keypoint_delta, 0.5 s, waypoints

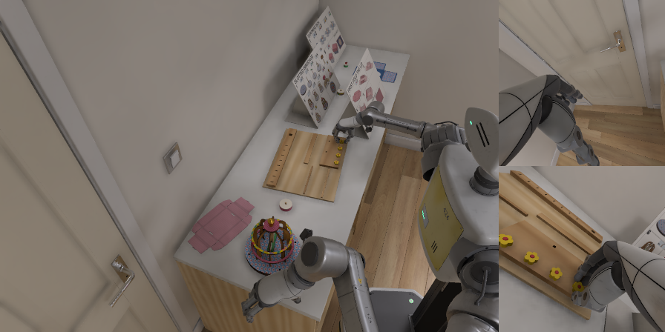R 370 1272 1349, -7 100 2, -94 -7 33, 18, tips 16 33 134, 25 67 135, 7 68 135, -11 44 72. L -7 895 378, 0 100 0, 98 0 22, 104, tips 9 10 133, 25 -112 135, 6 -113 135, -11 -113 131. Base. Camera 1310, -5 73 69, 100 7 0

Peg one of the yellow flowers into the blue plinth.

R500501500494500502505501498t500499500i500496500m500491500r500500500 L500500500500500500500500500 B500500500
